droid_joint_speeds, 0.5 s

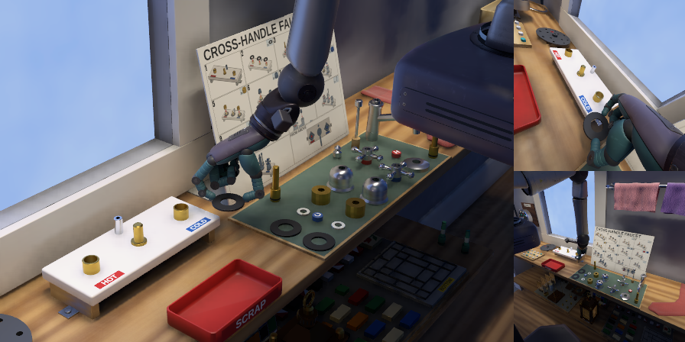R joints 6 77 6 97 -65 -31 21, 488 113 69, -11 13 -99, 73 69 1, 30, tips 16 16 108, 16 77 109, 6 45 64, -10 43 56, -22 42 52. Torso joints 869. Base. Camera -370 872 734, 64 -61 -47, -69 -73 1

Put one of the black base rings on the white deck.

[-0.19, 0.01, 0.12, -0.20, 0.24, 0.22, 0.08, 0.85, 0.000, 0.000, 0.000, 0.000, 0.000, 0.000, 0.000, 0.000, 0.000, 0.000, 0.000, 0.000, 0.000, 0.000, 0.000, 0.000, 0.000, 0.000, 0.000]
